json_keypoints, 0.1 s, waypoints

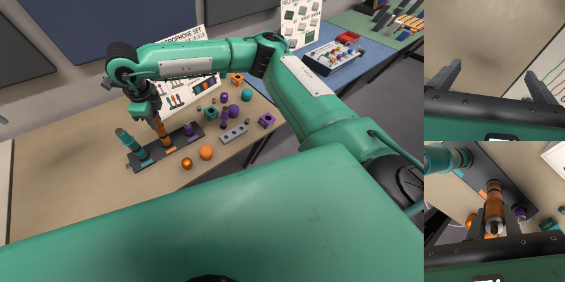R 472 78 172, 0 0 -100, 94 -34 0, 29. L 447 460 298, -1 0 -100, -60 80 1, 110. Base. Camera 116 -18 569, 48 -15 -86, -30 -95 0
{"right": {"points": [471.7, 77.4, 291.7, 448.8, 85.9, 171.7, 495.1, 69.3, 171.7]}, "left": {"points": [448.2, 459.3, 417.7, 407.6, 511.3, 298.3, 486.2, 407.8, 297.2]}, "base": [0.0, 0.0, 0.000]}

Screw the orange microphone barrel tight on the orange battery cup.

{"right": {"points": [471.2, 79.0, 279.8, 457.8, 91.2, 159.6, 485.7, 63.9, 160.1]}, "left": {"points": [448.9, 459.8, 418.1, 409.1, 511.2, 298.1, 487.2, 407.3, 298.1]}, "base": [0.2, -0.1, 0.000]}
